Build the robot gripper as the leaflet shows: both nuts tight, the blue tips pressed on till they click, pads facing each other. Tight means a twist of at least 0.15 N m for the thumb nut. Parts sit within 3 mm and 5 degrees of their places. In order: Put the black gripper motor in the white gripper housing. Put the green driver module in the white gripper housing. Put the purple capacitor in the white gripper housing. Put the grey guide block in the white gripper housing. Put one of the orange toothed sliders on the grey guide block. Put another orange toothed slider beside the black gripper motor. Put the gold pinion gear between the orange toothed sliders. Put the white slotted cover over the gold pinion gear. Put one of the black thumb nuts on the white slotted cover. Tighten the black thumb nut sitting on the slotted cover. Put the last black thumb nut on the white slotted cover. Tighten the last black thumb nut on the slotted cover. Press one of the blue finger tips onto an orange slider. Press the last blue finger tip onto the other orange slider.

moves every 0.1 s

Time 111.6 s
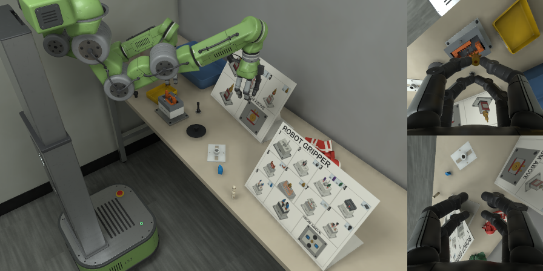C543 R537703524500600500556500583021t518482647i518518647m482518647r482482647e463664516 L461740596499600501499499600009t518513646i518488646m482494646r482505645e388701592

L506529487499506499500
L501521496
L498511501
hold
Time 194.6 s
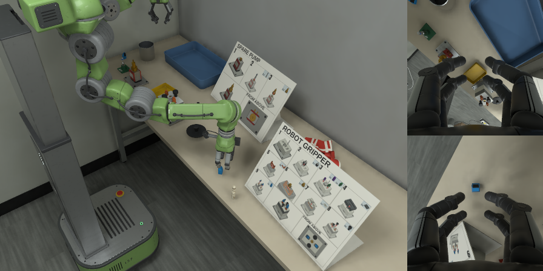C543 R517765496500600500527500596032t519476647i518524647m482524646r482476647e440701506 L442703682501600500600499498031t519523646i518477646m482477646r482522646e392666630

L456500527500482500500
L456500526500482501500
L456499527500482501500
L456500527500482501500
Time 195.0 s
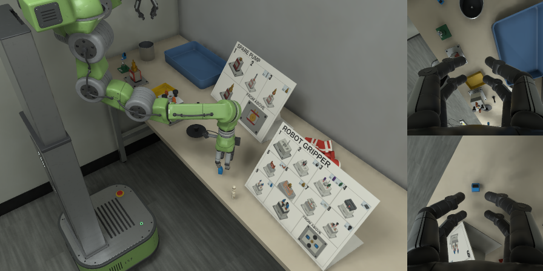C543 R517765496500600500527500596032t519476647i518524647m482524646r482476647e440701506 L424704694500600500597500526031t519523646i518477646m482477646r482522646e382666634

L457499526500482500500
L457499526500482500500
L459499525500483501500
L468500518500487501500
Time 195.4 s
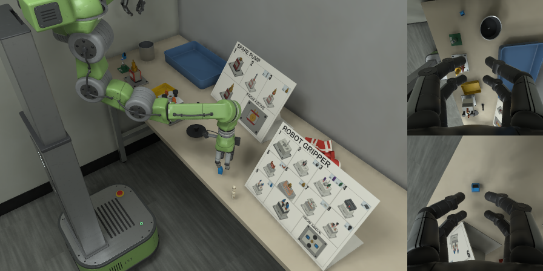C543 R517765496500600500527500596032t519476647i518524647m482524646r482476647e440701506 L406703706500600499587500550031t519523646i518477646m482477646r482522646e375666640

Re501501500 L479500511501492500500e492497505
L490499505501496500500
hold
hold
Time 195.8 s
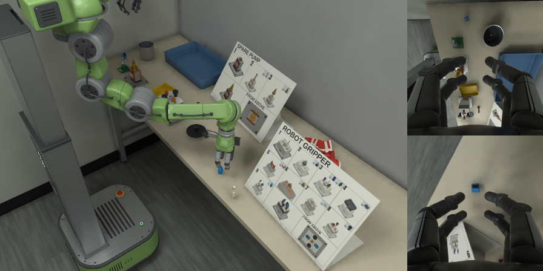C543 R517765496500600500527500596032t519476647i518524647m482524646r482476647e440702506 L403704708500600500584500555031t519523646i518477646m482477646r482522646e373665641

hold
hold
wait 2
R500500499
hold
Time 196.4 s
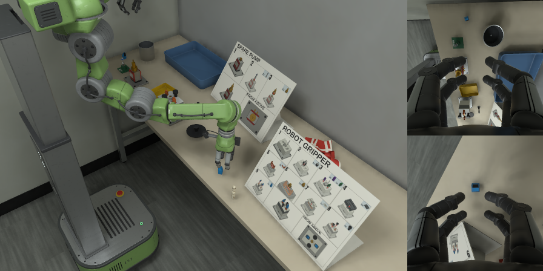C543 R517765496500600500527500596032t519476647i518524647m482524646r482476647e441702506 L403704708500600500584500555031t519523646i518477646m482477646r482522646e373665641

hold
hold
R500506500
R501514500500499500500
R501519500
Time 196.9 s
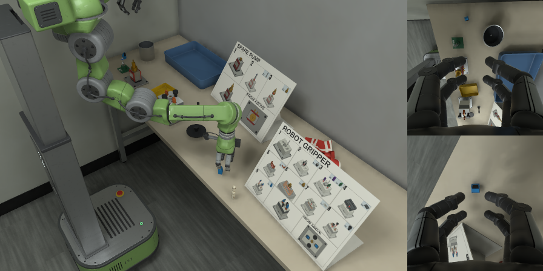C543 R518768496500600500526501596032t519476647i518524647m482524646r482476647e441703506 L403704708500600500584500555031t519523646i518477646m482477646r482522646e373665641

R500521500
R499519500500500499500
R499515500
R499508499
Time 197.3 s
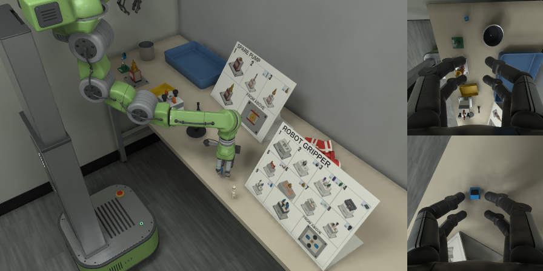C543 R518776497500600500526500596032t519476647i518524647m482524646r482476647e442705506 L403704708500600500584500555031t519523646i518477646m482477646r482522646e373665641

R499502499
hold
Rt500503500i500497500m500498500r500503500
Rt500505500i500495500m500495500r500506500
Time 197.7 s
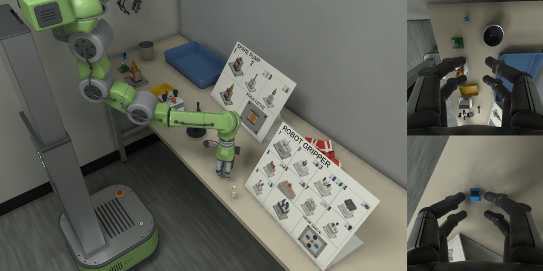C543 R518777497500600500526500596029t519478647i518523647m482523646r482478647e442705506 L403704708500600500584500555031t519523646i518477646m482477646r482522646e373665641

Rt500505500i500495500
Rt500505500i500495500m500495500r500506500
Rt500505500i500495500m500495500r500506500
Rt500505500i500495500m500495500r500506500
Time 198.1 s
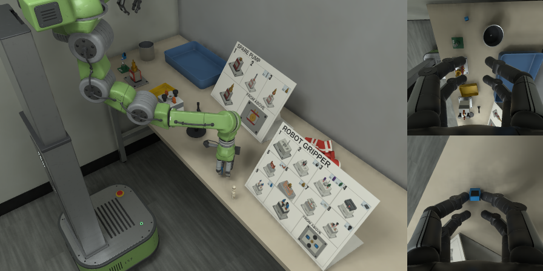C543 R518777497500600500526500596016t519484647i518517647m482517646r482485647e442705506 L403704708500600500584500555031t519523646i518477646m482477646r482522646e373665641

Rt500505500i500495500m500495500r500506500
Rt500499500i500499500m500495500r500506500
Rm500495500r500506499
Rt500499499m500495500r500506499
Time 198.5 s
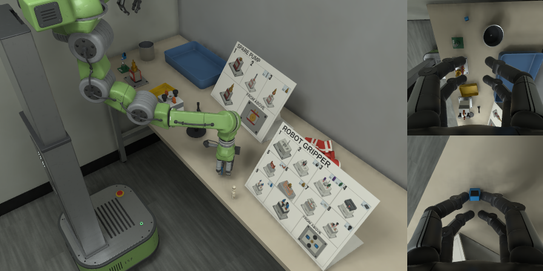C543 R518777497500600500526500596017t519483647i518516647m482511647r482492647e442705506 L403704708500600500584500555031t519523646i518477646m482477646r482522646e373665641

Rm500495500r500505500
Rm500495500
Rm500495500
Rt500504499i500493497m500495497r500506497
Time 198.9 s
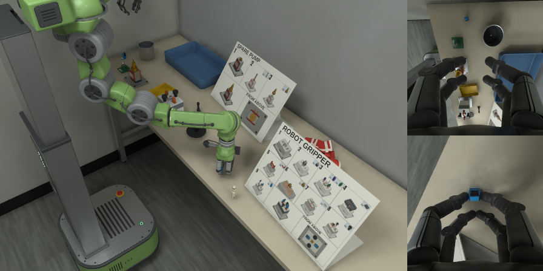C543 R518777497500600500526500596016t519483646i518516647m482508647r482494647e442705506 L403704708500600500584500555031t519523646i518477646m482477646r482522646e373665641

Rt500511496i500483493m500485492r500516492
Rt500517493i500475488m500477487r500524486
R499499500t500518492i500474488m500476486r500525485
R499494500t500518492m500476486r500525485
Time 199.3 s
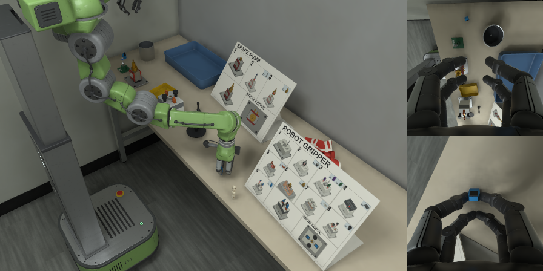C543 R518777497500600500526500596012t519485646i518513646m482506646r482496646e441705506 L403704708500600500584500555031t519523646i518477646m482477646r482522646e373665641

R499488499i500475488m500476486
R499480499
R499475500
R499478500
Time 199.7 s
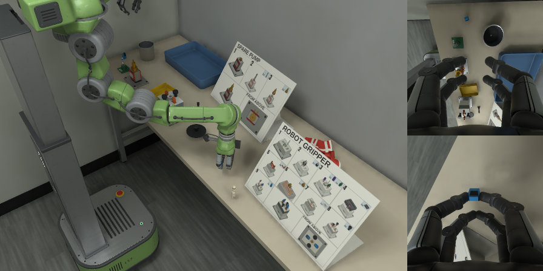C543 R518768497501600500526500596012t519485646i518513646m482506646r482496646e441703506 L403704708500600500584500555031t519523646i518477646m482477646r482522646e373665641

R499485500
R500492499
R500497499
hold
hold
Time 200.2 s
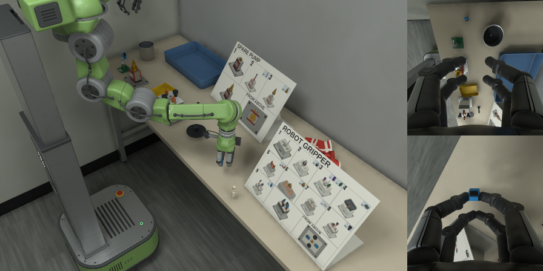C543 R518765497500600500526500596012t519485646i518513646m482506646r482496646e441702506 L403704708500600500584500555031t519523646i518477646m482477646r482522646e373665641

R495497505500502500500
R490495513500503500500
R484491524500505500500
R478487533500508500500
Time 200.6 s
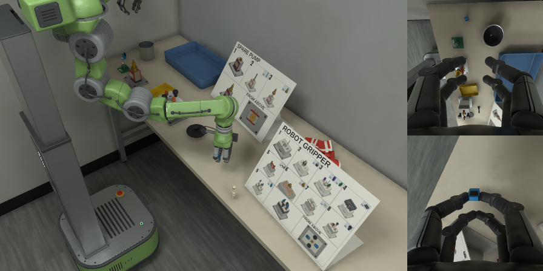C543 R514763503500600499531500595012t519485646i518513646m482506646r482496646e437703508 L403703708500600500584500555031t519523646i518477646m482477646r482522646e373665641

R474486538500509501500
R473485540501510501500
R473485541501510501500
R473485541500510501500 L499499499
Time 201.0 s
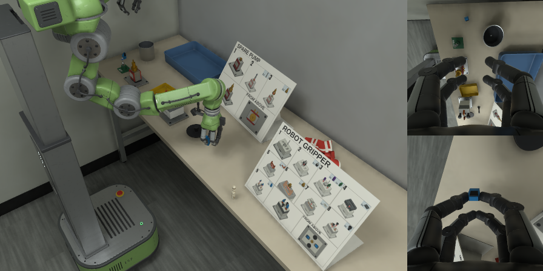C543 R503757520500600499544501590012t519485646i518513646m482506646r482496646e427704512 L403704708500600500584500555031t519523646i518477646m482477646r482522646e373665641

R474485541500510501500
R474486541501510501500
R473486541501509501500
R473485540500509502500
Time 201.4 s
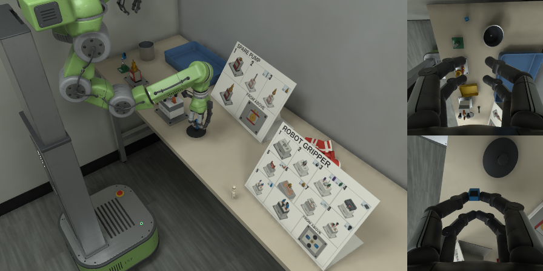C543 R492750539500600499557501582012t519485646i518513646m482506646r482496646e421703515 L403704708500600500584500555031t519523646i518477646m482477646r482522646e373665641

R473485541500510502500
R474485541501510501500
R474485541501510501500
R473485540501510501500
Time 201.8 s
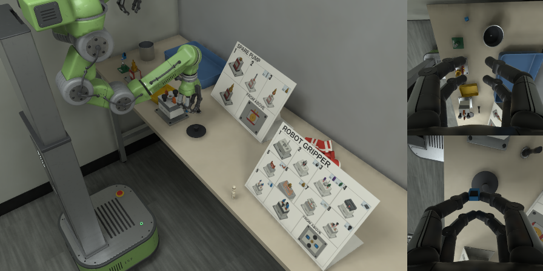C543 R481744557499600499568502573012t519485646i518513646m482506646r482496646e419702517 L403704708500600500584500555031t519523646i518477646m482477646r482522646e373665641

R473485540500510501500
R474486540500509501500
R476494537501509501500t500519491
R479503532501508501500
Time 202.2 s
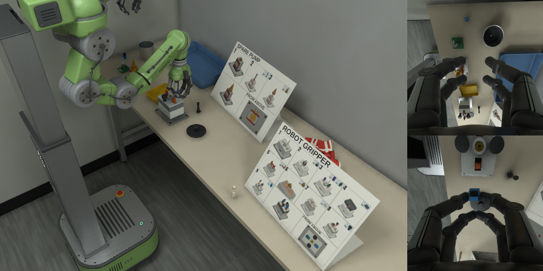C543 R470739575498600498578503562012t519485646i518513646m482506646r482496646e421701523 L402704708500600500584500555031t519523646i518477646m482477646r482522646e373665641

R487511519
R495514506501502500500
R499509500501501500500
hold
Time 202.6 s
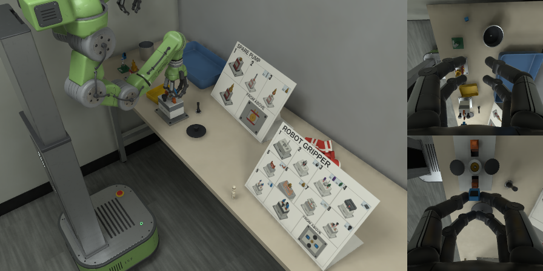C543 R467744580498600499581503559012t519485646i518513646m482506646r482496646e421705525 L403704708500600500584500555031t519523646i518477646m482477646r482522646e373665641

hold
hold
hold
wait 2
R501500498
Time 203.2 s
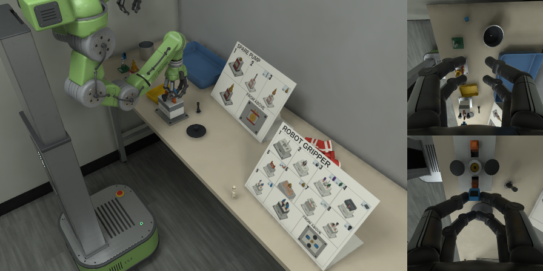C543 R467744580498600499581503559012t519485646i518513646m482506646r482496646e421705525 L402704708500600500584500555031t519523646i518477646m482477646r482522646e373665641

R501500497
hold
hold
Ri500476489
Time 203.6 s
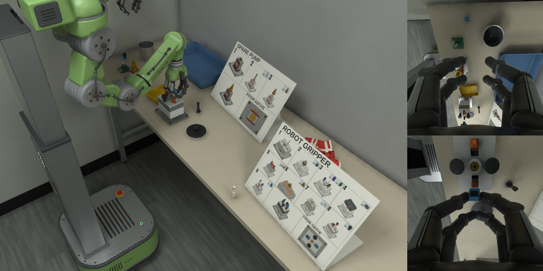C543 R467744580498600499581503559012t519485646i518513646m482506646r482496646e421705525 L402704708500600500584500555031t519523646i518477646m482477646r482522646e373665641

hold
R498500501t500526485i500465480m500466477r500534475
R495500504t500530482i500459474m500461471r500539469
R495501504t500530482i500458473m500460470r500540468
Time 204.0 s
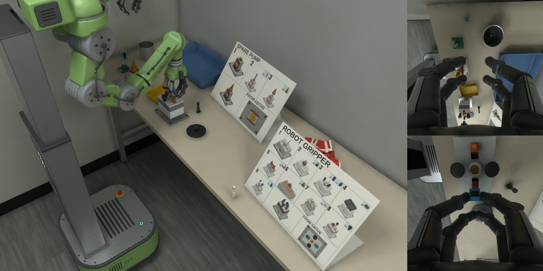C543 R466744581498600499581503559011t519487645i518514646m482506646r482497646e421705525 L403704708500600500584500555031t519523646i518477646m482477646r482522646e373665641

R497501501501499500500i500458472e499499501
R499502499e499498500
R500503498e499498499 Le501501501
R500505498e499500499
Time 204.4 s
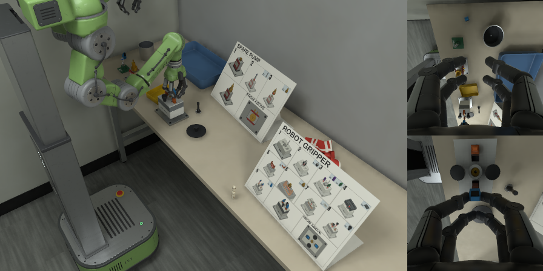C543 R466745582498600499580502559011t519487645i518514646m482506646r482497646e420705525 L402704708500600500584500555031t519523646i518477646m482477646r482522646e373665641

R500505499
R500505499
R500505499
R499504499
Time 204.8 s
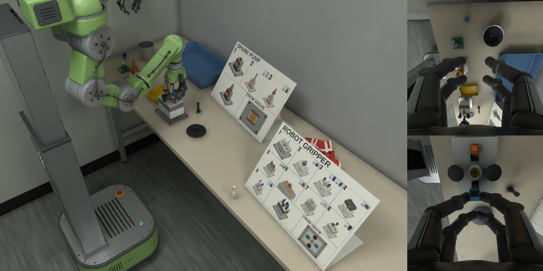C543 R466748582498600500580502559011t519487645i518514646m482506646r482497646e420706524 L403704708500600500584500555031t519523646i518477646m482477646r482522646e373665641

hold
hold
hold
R499500499
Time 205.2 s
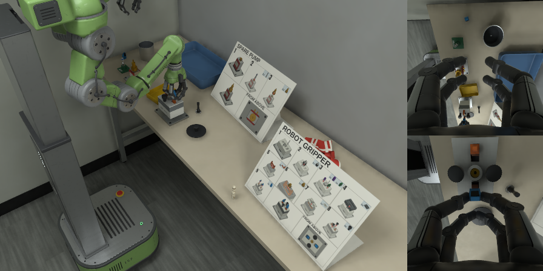C543 R466748582498600500580502559011t519487645i518514646m482506646r482497646e420706524 L402704708500600500584500555031t519523646i518477646m482477646r482522646e373665641

R498500500
hold
hold
R500501499
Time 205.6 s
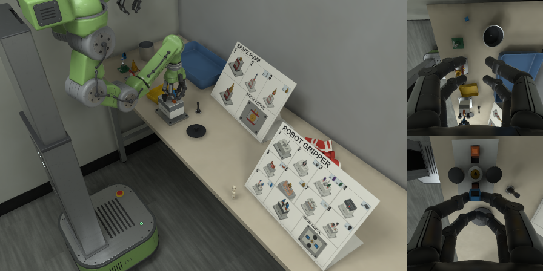C543 R465748582498600500580502559011t519487645i518514646m482506646r482497646e420706524 L402704708500600500584500555031t519523646i518477646m482477646r482522646e373665641

R500502499
R500504499
R500506498
R500509498
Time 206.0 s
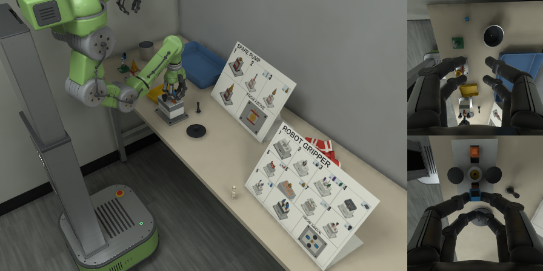C543 R465749582498600500580502559011t519487645i518514646m482506646r482497646e420707524 L402704708500600500584500555031t519523646i518477646m482477646r482522646e373665641

R500511499
R499512499t500528484i500457471
R499513498
hold
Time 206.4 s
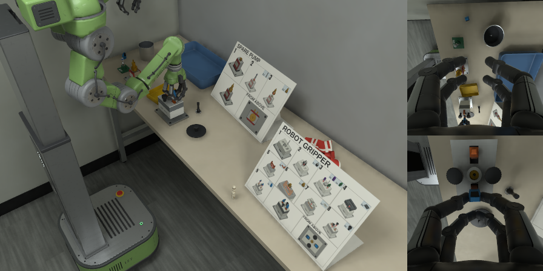C543 R465749583498600502580501559011t518486645i518513645m482506646r482497646e420707524 L402703708500600500584500555031t519523646i518477646m482477646r482522646e373665641

hold
R499509498
R499505498
R499502498
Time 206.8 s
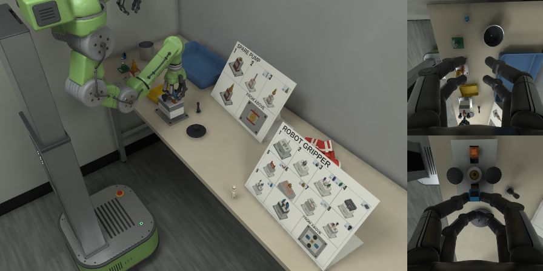C543 R465749583497600501580502559011t519486645i518513645m482506646r482497646e420707524 L402704708500600500584500555031t519523646i518477646m482477646r482522646e373665641

R499498498
R499497498
R499496498
R499496498
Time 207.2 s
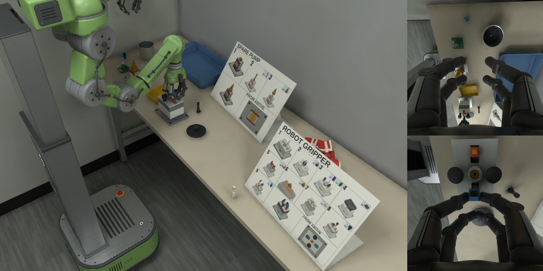C543 R465748582498600499580502559011t519486645i518513646m482506646r482497646e420706524 L403704709500600500584500555031t519523646i518477646m482477646r482522646e373665641

hold
hold
R500497499500500500500
hold
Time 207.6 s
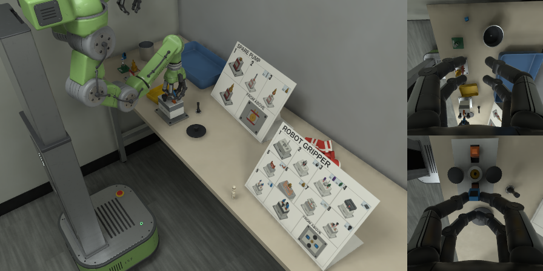C543 R465748582498600499580502559011t519486645i518513646m482506646r482497646e420706524 L403704708500600500584500555031t519523646i518477646m482477646r482522646e373665641

Rt500524488i500467481m500468479r500532478
Rt500508497i500488495m500488495r500512494
Rt500499500i500501500m500501500r500499500
hold
Rt500499499i500501499m500501499r500499499
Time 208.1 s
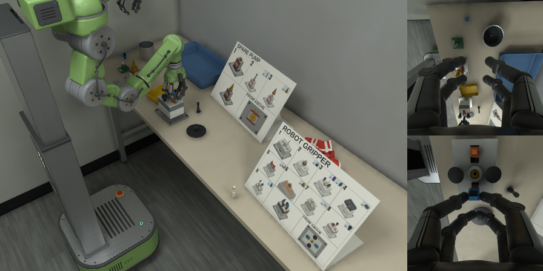C543 R465748582498600499580502559016t519483646i518515646m482508646r482495647e420706525 L402704708500600500584500555031t519523646i518477646m482477646r482522646e373665641

Rt500499499i500501499m500501499r500499499
Rt500495500i500505500m500506500r500494500
Rt500492501i500507501m500512501r500487501
Rt500494501i500505501r500486501
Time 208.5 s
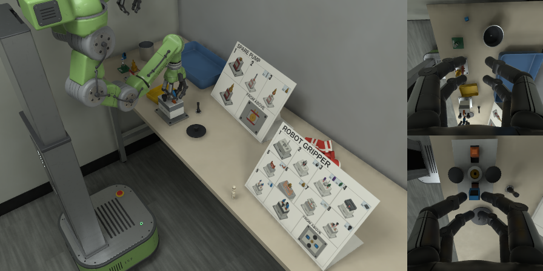C543 R465748582498600499580502559025t519478646i518519646m482514646r482489646e420706525 L402704708500600500584500555031t519523646i518477646m482477646r482522646e373665641

Rt500498500
R499498498t500502500m500503500 Lt500501500i500499500m500499500r500502500
R499491499t500503500m500502500 L499502499500496500500
R502483498 L498504499501492501500r500501500
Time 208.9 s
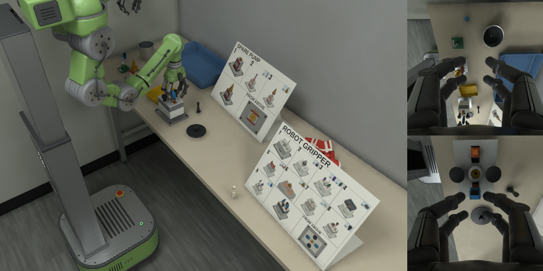C543 R465746582498600499581502559028t519477646i518521647m482521647r482479647e420705525 L402704708500600500583500556032t519524646i518476646m482477646r482524647e373665641

R513475491500499500500 L497505500501489501500
R526470483500497500500 L496507501501487501500
R536473477500496500500e508487502 L496509501501485501500e499505500
R542478474500496499500e510496503 L496509501501483501500e499505499
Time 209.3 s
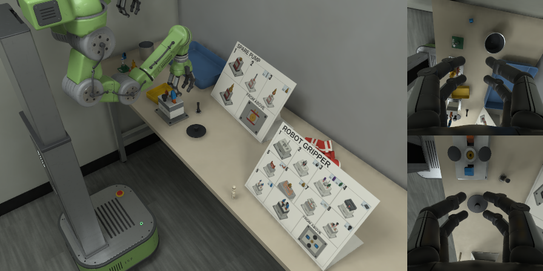C543 R475735576498600500578502562027t519479646i518521647m482522647r482479647e424698525 L401708710499600501570500571032t519524646i518476646m482477646r482524647e373668641

R545480473500495499500 L495510501502482501500
R545480473499495500500 L495510501502481501500
R544480472500495500500 L495510501502481501500
R544481472500495499500 L495511501502482501500
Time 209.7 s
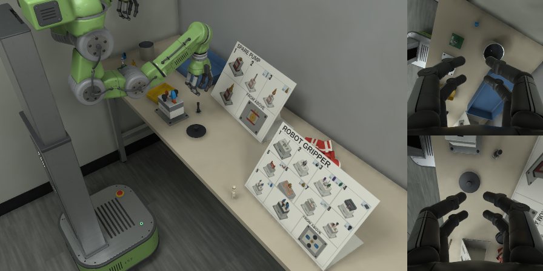C543 R495726564498600500573502568027t519479646i518521647m482522647r482479647e434690526 L399712711497600503547499588032t519524646i518476646m482477646r482524647e372673641

R544480473500496499500 L495511502502482501500
R544480473500496499500e517490501 L495510502502481501500e500505500
R544480473500495499500 L495510502502481500500
R544480473499495499500 L495510501502482500500
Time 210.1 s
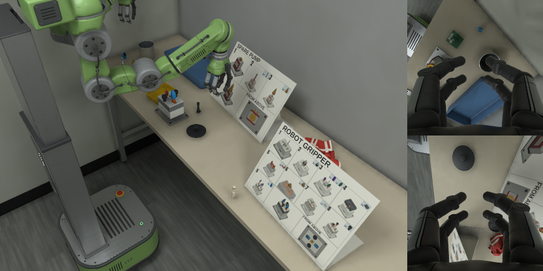C543 R514718552498600500569501573027t519479646i518521647m482522647r482479647e447682526 L397717712495600504520497598032t519524646i518476646m482477646r482524647e372677641

R544480473500495499500 L495510501502482501500
R544480473500495499500 L495510502503482501500
R544480472500495498500 L495510502503482500500
R540480471500495498500 L494510502503482500500
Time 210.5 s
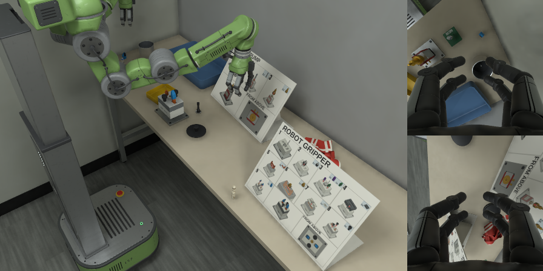C543 R533710540498600500563501578027t519479646i518521647m482522647r482479647e463672523 L395722714492600506493493600032t519524646i518476646m482477646r482524647e371682641

R524482466500495498500 L494510502503481500500
R505485462500494498500 L494511502503481500500
R491491470500495499500 L493511502503482500500
R485496482500497499500 L493510502503482500500
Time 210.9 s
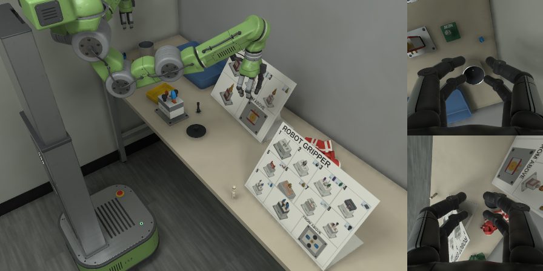C543 R538704526499600500556500583027t519479646i518521647m482522647r482479647e466667517 L393727715490599508465489593032t519524646i518476646m482477646r482524647e371686641

R489499493 L494510503503482500500
L495511503503482500500
L496511503503482499500
R500500500 L496511502503482499500
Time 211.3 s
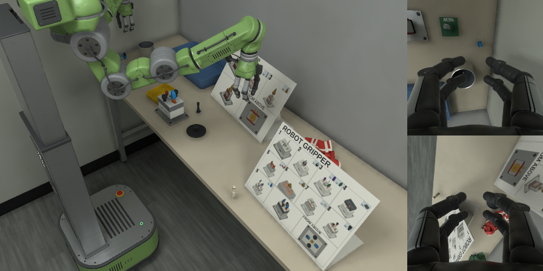C543 R536704524500600500556500583027t519479646i518521647m482522647r482479647e463668516 L391732717488599509441486579032t519524646i518476646m482477646r482524647e370690641

L495510502504482500500
L494510502504482500500
L494510502504482499500
L494510502504482499500
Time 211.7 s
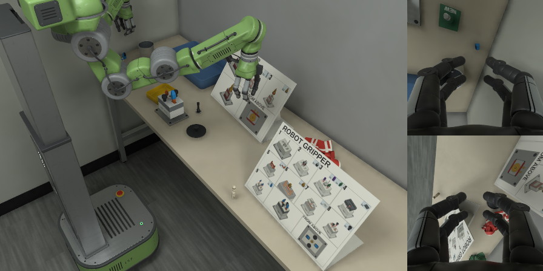C543 R535704524500600500556500583027t519479646i518521647m482522647r482479647e463668516 L389737718486598511421483559032t519524646i518476646m482477646r482524647e370694641

L495511502504482499500
L495511502504481499500
L495510503504482499500
L495510502504482499500
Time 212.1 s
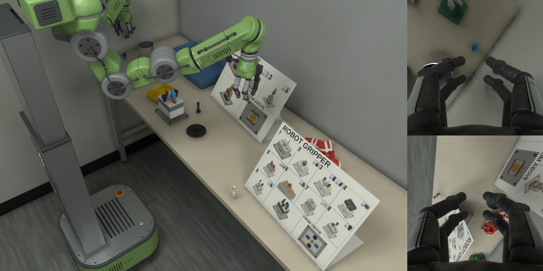C543 R536704524500600500556500583027t519479646i518521647m482522647r482479647e463668516 L387742720484598512408481534032t519524646i518476646m482477646r482524647e370697641

L494510502504482499500
L494511502504482499500
L494511502505482499500
L495510502505482499500
